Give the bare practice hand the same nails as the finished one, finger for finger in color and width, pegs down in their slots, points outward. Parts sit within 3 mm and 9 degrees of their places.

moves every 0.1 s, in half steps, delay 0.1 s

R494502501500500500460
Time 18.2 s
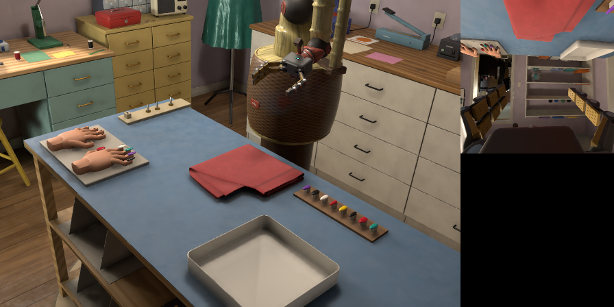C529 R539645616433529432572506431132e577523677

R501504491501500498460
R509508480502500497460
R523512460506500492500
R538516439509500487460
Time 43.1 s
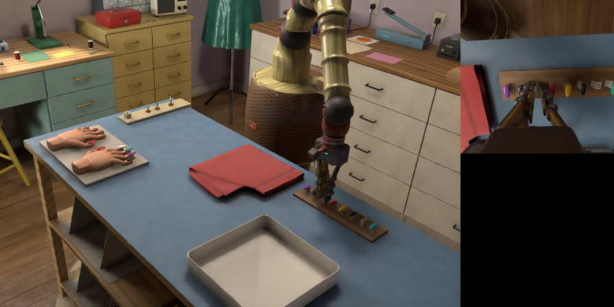C529 R581705551500600500565500424013e572569628

hold
hold
R497494500
R497486500
R497474500
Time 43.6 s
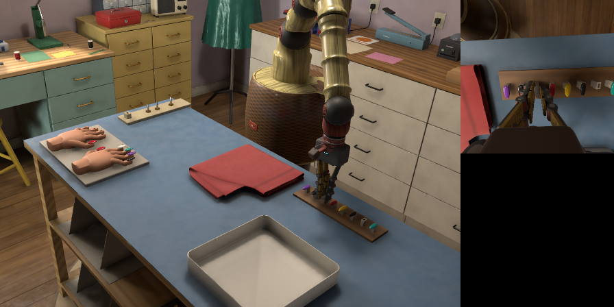C529 R581705551500600500565500424013e572569629

R496464502497500500500
R489450502483502500500
R480442508471504499500
R460442518464510499500
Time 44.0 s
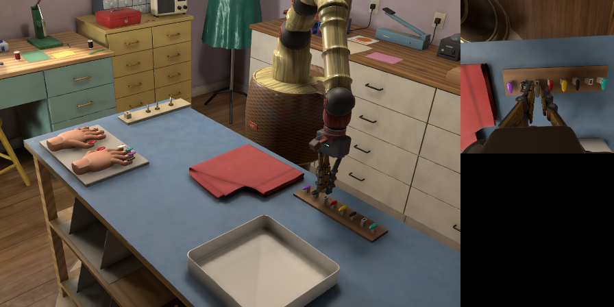C529 R581698551500600495565496424013e572563633

R440450526461516499500
R420464534462526498500
R405474540466536496500
R394486545477544494500
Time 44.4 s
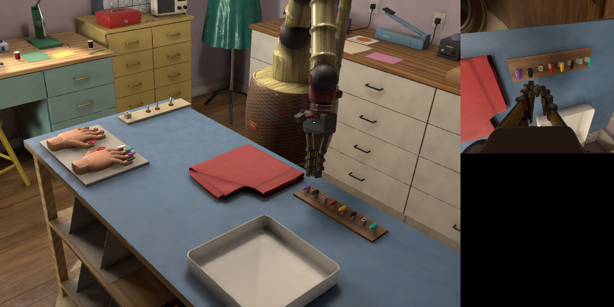C529 R570686556498595468556475421013e567548648

R390492547487548491500
R389496549495550487500
R388500551499548487500
R386500549499546487500
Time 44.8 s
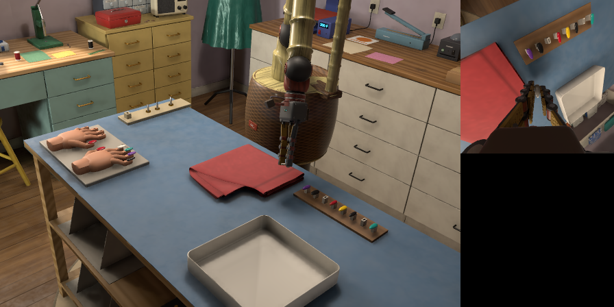C529 R549684566491590458524461411013e559542657

R385500551499546487500
R387500552499548487500
R387500552499548487500
R385498551498546489500
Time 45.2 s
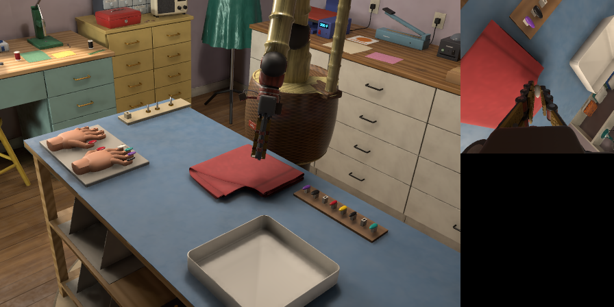C529 R528684577486591460488458410013e550541662

R384498553498548489500
R384498553498548489500
R384498553495548489500
R384500553495550489500
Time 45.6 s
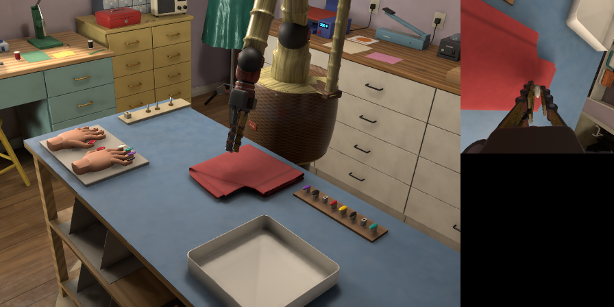C529 R506684587480591463455458421013e542540667

R386502554494550488500
R384500553494550488500
R386500554493550490500
R386500554491550491500
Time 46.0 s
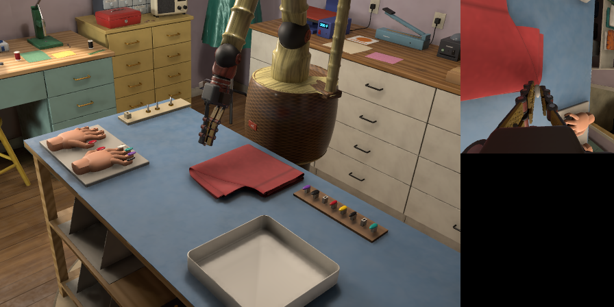C529 R485684598475591466428460444013e533542671

R387502555491550491500
R387502555490550490500
R387500552490550490500
R387500552490550490500
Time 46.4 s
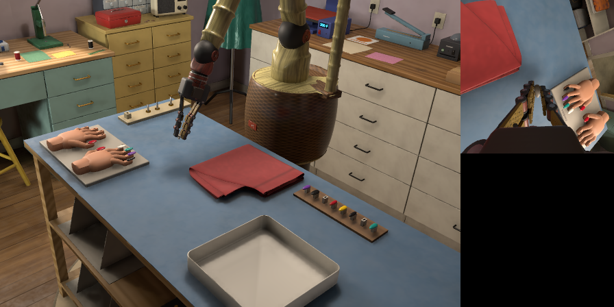C529 R463684609470590470411462475013e524544675

R387502555489550492500
R387502555487550494500
R389502553487550494500
R389502553487550494500
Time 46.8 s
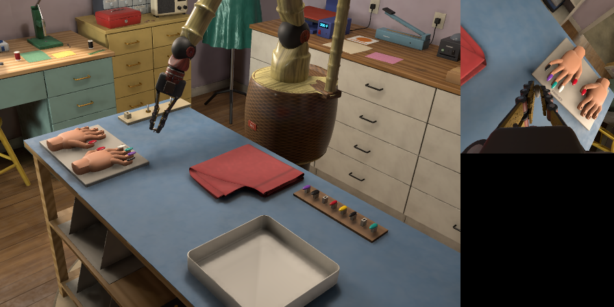C529 R442684619466590473406468511013e515547679

R389502553486550492500
R389504553486550492500
R391504553488548489500
R394510552496546482500
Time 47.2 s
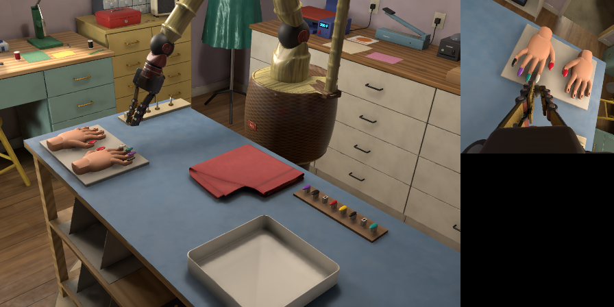C529 R420684630462590476414476546013e505552683

R396516549501544474500
R407528544508536469500
R422534538513526465500
R442542530514516466500
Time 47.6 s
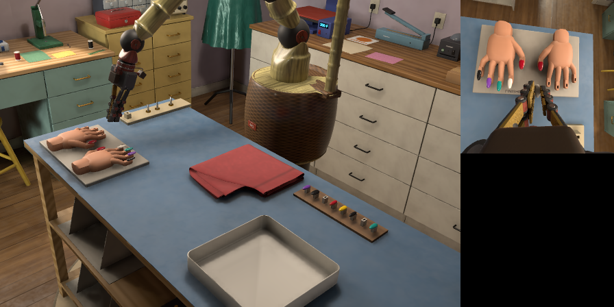C529 R400687640473595486429490570013e490563684

R456548520515510469500
R475552511512506472500
R488546504511502478500
R496536499505500489500
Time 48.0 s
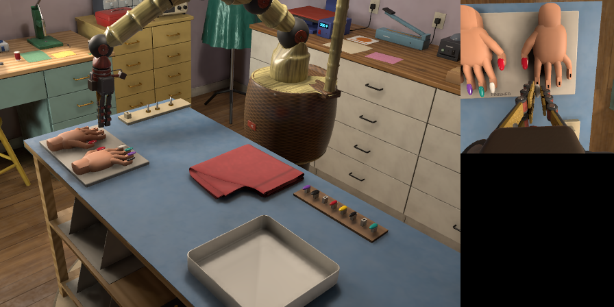C529 R391695645496600498434499575013e475582681

R497526498
hold
hold
hold
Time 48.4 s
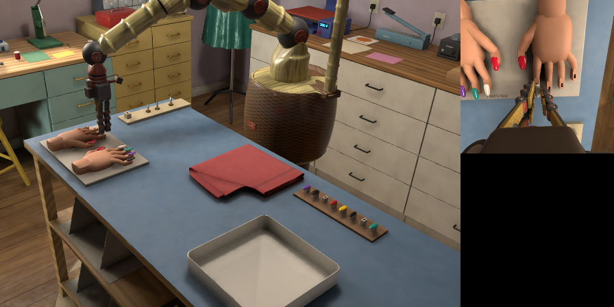C529 R391700646500600500434500575013e473588680

hold
hold
R496504499
hold
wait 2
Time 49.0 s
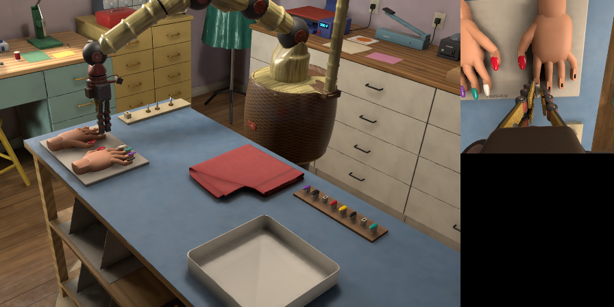C529 R391701646500600500434500575013e473588680

hold
R497508498
R497512498
R497514498
R497512498
R497512498
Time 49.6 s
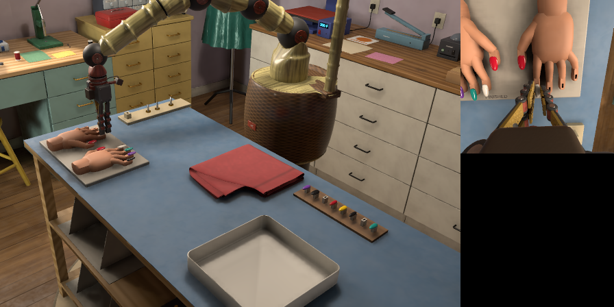C529 R391702646500600500434500575013e472589680

R497512498
R497516498
R497520498
R497506498
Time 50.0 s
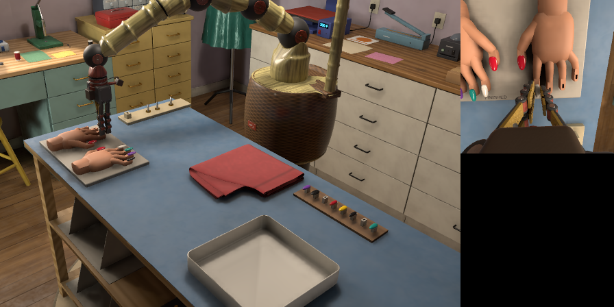C529 R391702646500600500434500575013e472590680

hold
hold
hold
R497500500
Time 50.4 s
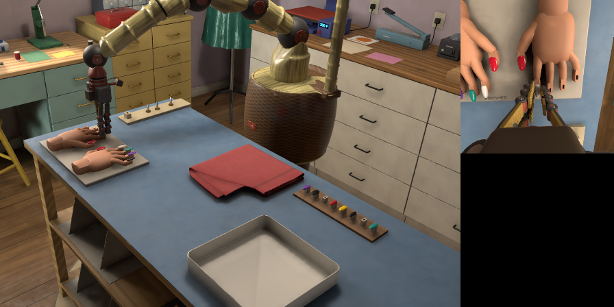C529 R391703645500600500434500575013e472590680

hold
hold
R496500499
R497498498
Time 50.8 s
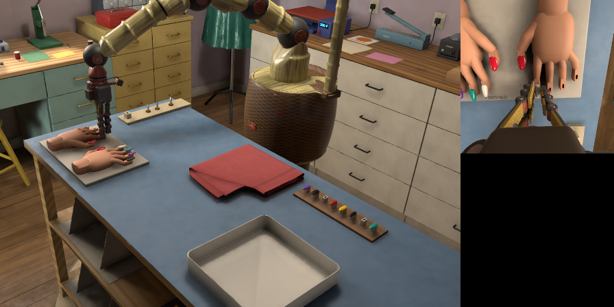C529 R391702646500600500434500575013e472589680

R495498497501500498500
R495502497
R495510497
R495512497
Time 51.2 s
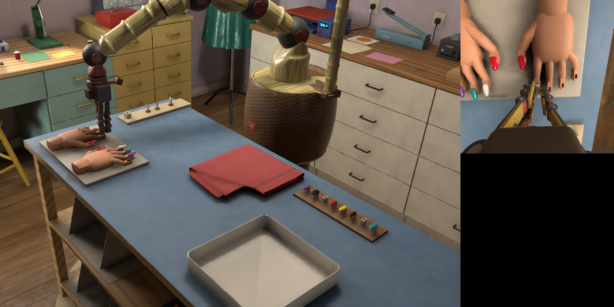C529 R391702646501600500434500575013e472589680

R497512498
R496512499
R496514499
R496512499
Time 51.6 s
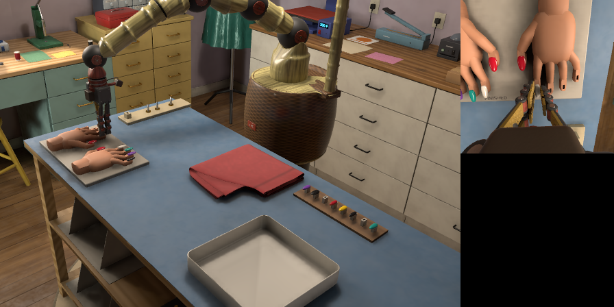C529 R391703645501600500434500575013e472590680

hold
hold
R496506499500500500510
R496506499500500500507
hold
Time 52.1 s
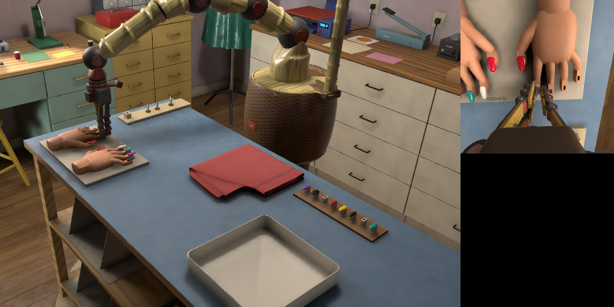C529 R391704645501600500434500575013e472591680

hold
hold
R497504498
hold
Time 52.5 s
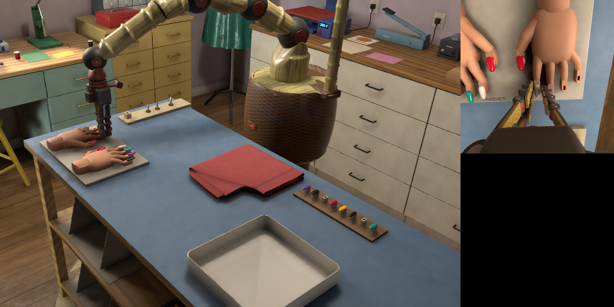C529 R391705646501600500434500575020e472591680

R497494498
R496486499
R497470498498500506500
R498458496494500513504
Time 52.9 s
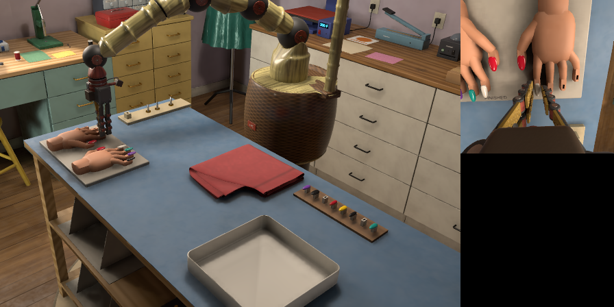C529 R391702646500600500434500575020e472590680

R507446490489498522500
R519446484486496530500
R535450471486492534500
R551458463486488537500
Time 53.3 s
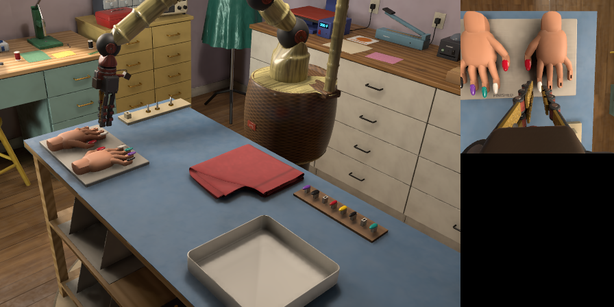C529 R393691643483598492433495574020e481574682

R570470454487480535500
R585480445491472530500
R593490441497464522500
R594496440505460513500
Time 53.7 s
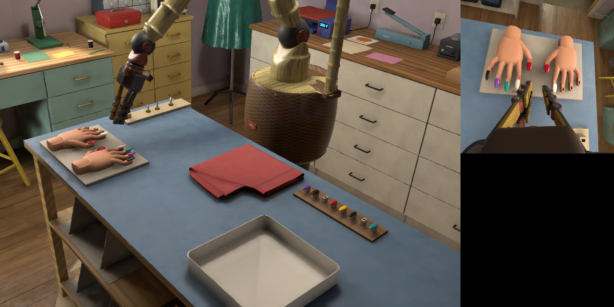C529 R409685634462590480425483564024e497557683

R594502440510458507500
R597504439511458505500
R597504439510458503500
R599504440510458503500
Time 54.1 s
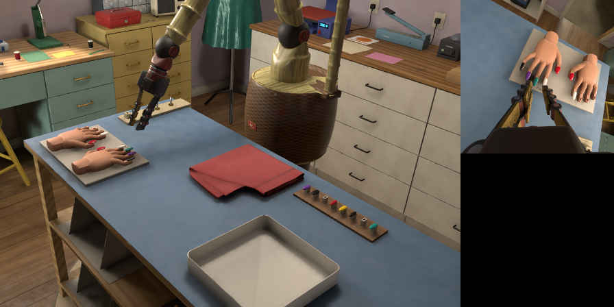C529 R430684621463589475411474538024e509551680

R597504439509458504500
R599504440509458504500
R597502439509458504500
R599504440509456504500
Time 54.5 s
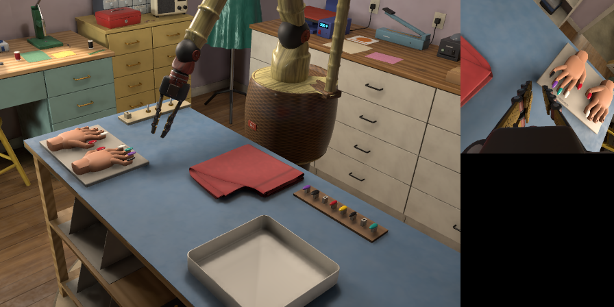C529 R451684609467590471406468509024e518548676

R597504439508456506500
R596504441508458506500
R596502441507458505500
R597502439507456505500
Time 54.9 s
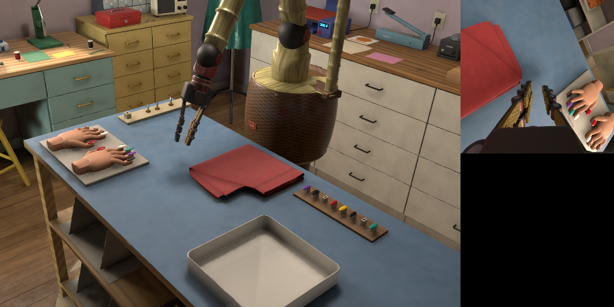C529 R472685597472590468409464478024e527546671

R597502439505456506500
R596502441505458506500
R596502441505458506500
R596502441505456506500
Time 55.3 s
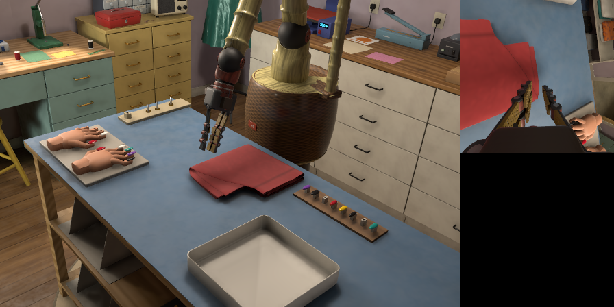C529 R493684585477590464422461451024e536545667

R596502441504456508500
R596502441503458507500
R597500439503458507500
R597500439501456508500
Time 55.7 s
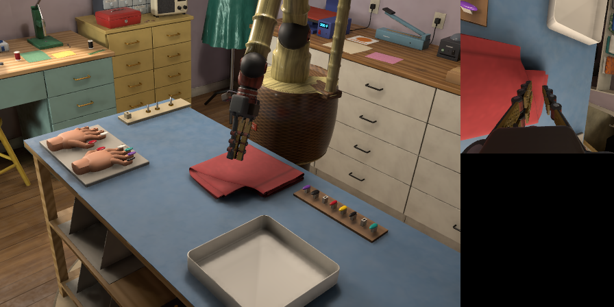C529 R514685573482590461443458429024e544545661

R596502441501456508500
R594502440501458508500
R594500440501458508500
R596500441501456508500
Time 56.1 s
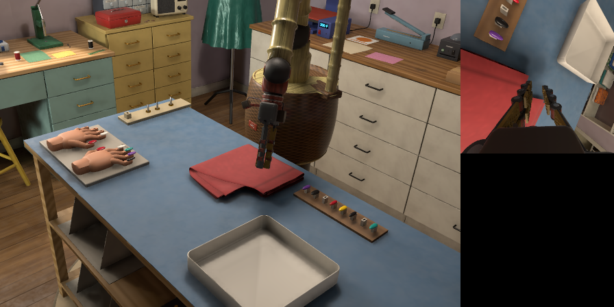C529 R535685560487590458470457415024e552547656

R597500439500456510500
R596500438499458509500
R596500438499458509500
R596502441499458509500
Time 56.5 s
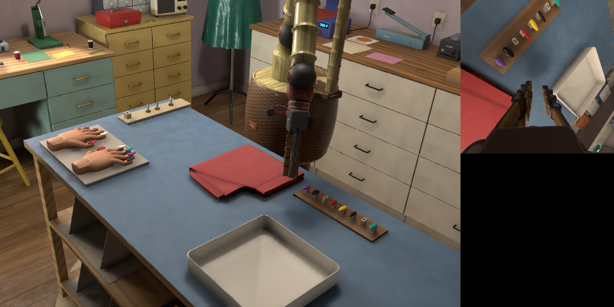C529 R556685548493590456500456410024e560550650

R596502441497458510500
R596500441497458510500
R596500441499458512500
R596500441499458512500
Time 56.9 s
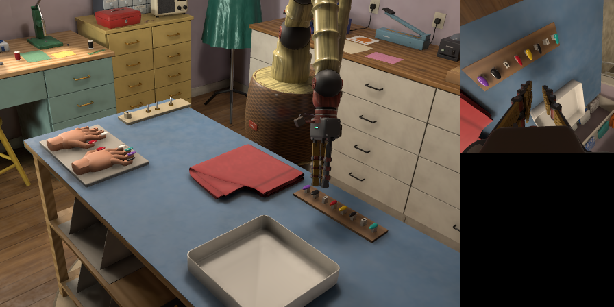C529 R577685536499589455531457415024e569554644

R595506442506460512500
R592510443517464510500
R566510459517476507500
R528506481508488503500
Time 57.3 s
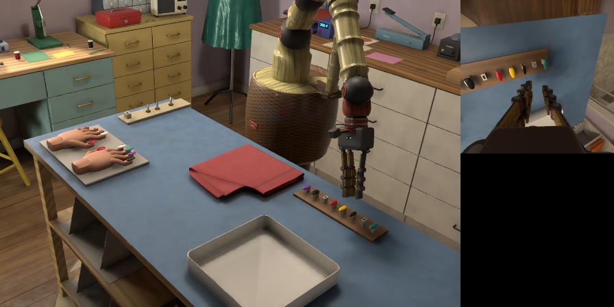C529 R597686524503593462556467424024e578563635

hold
hold
hold
hold
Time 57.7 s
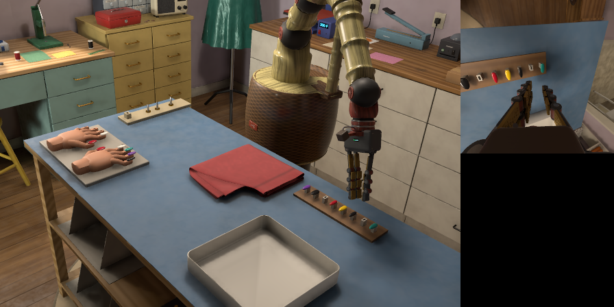C529 R598685524503593463558469425024e579565633

hold
R498506496
hold
hold
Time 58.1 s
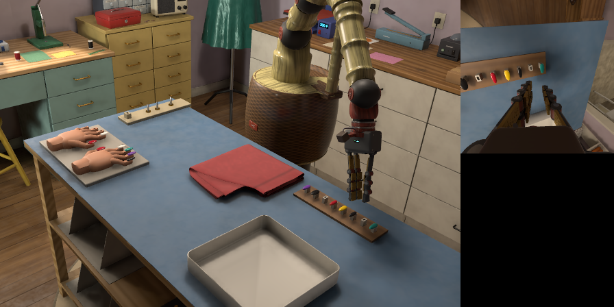C529 R599686523503593463558469425024e579566633

hold
R525512486516494502500
R551526470531488505500
R560540464540488506500
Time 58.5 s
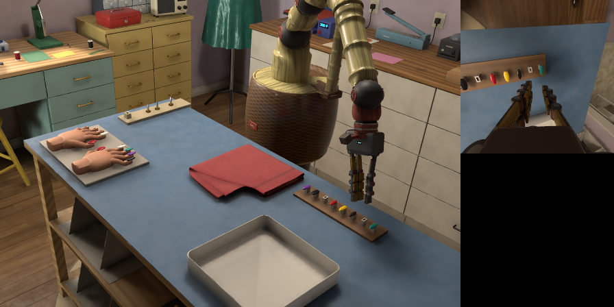C529 R602687521503595470560474424024e580568631

R547548472539492508500
R526546487533496506500
R512540496525498503500
R503532502514500500500
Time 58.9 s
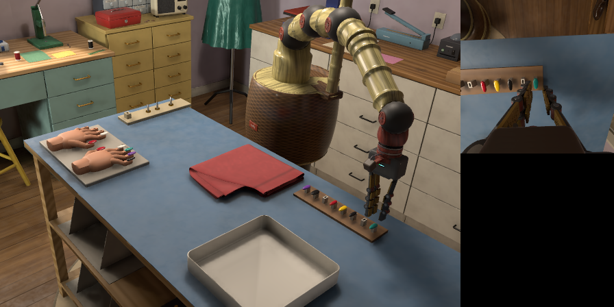C529 R610696516499600495565497424024e587593617

R499524502
hold
hold
R497502500
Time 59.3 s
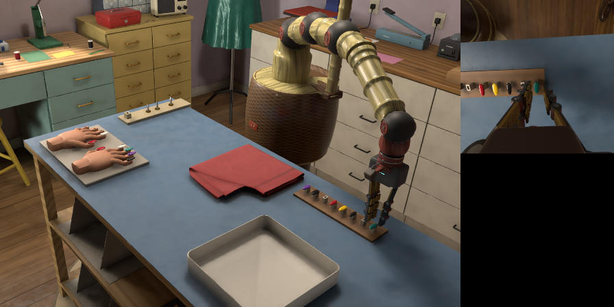C529 R611700516499600499565500424024e588603614

hold
hold
hold
R499500502
R498498503
